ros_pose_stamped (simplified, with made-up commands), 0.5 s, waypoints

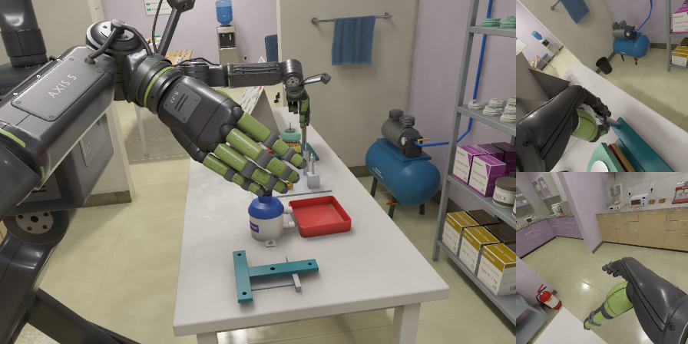R 418 -344 328, 73 18 -66, 24 -97 0, 96, tips 15 -12 123, 21 106 124, 4 106 125, -13 107 122, -28 104 102. L 653 490 94, 5 2 -100, -34 -94 -3, 9, tips 11 -30 124, 25 -52 126, 9 -56 126, -10 -43 61, -21 -41 56. Base. Camera 355 -784 497, 9 91 -41, 99 -13 -6
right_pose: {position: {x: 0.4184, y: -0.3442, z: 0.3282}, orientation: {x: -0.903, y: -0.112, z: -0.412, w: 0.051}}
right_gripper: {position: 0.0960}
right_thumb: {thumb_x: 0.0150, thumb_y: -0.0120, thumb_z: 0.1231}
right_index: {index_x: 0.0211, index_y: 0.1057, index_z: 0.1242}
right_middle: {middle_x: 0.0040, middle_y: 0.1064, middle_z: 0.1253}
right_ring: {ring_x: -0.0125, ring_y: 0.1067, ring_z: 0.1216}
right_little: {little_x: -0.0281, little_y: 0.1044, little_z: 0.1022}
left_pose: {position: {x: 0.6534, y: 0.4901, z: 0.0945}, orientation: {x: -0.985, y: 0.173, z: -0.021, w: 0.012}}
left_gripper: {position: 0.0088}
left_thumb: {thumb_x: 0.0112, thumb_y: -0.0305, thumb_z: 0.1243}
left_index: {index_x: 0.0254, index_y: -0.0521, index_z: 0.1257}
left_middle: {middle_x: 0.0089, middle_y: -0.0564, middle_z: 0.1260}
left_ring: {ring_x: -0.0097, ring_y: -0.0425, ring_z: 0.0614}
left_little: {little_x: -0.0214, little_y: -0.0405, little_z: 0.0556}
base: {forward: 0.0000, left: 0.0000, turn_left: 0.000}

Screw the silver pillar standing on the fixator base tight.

right_pose: {position: {x: 0.4183, y: -0.3443, z: 0.3282}, orientation: {x: -0.903, y: -0.112, z: -0.412, w: 0.052}}
right_thumb: {thumb_x: 0.0149, thumb_y: -0.0120, thumb_z: 0.1231}
right_index: {index_x: 0.0211, index_y: 0.1056, index_z: 0.1242}
right_ring: {ring_x: -0.0126, ring_y: 0.1067, ring_z: 0.1216}
left_pose: {position: {x: 0.6529, y: 0.4903, z: 0.0944}, orientation: {x: -0.985, y: 0.173, z: -0.021, w: 0.012}}
left_gripper: {position: 0.0169}
left_thumb: {thumb_x: 0.0121, thumb_y: -0.0258, thumb_z: 0.1243}
left_index: {index_x: 0.0290, index_y: -0.0563, index_z: 0.1257}
left_middle: {middle_x: 0.0038, middle_y: -0.0597, middle_z: 0.1253}
left_ring: {ring_x: -0.0098, ring_y: -0.0425, ring_z: 0.0614}
left_little: {little_x: -0.0212, little_y: -0.0406, little_z: 0.0557}
base: {forward: 0.0000, left: -0.0001, turn_left: 0.000}
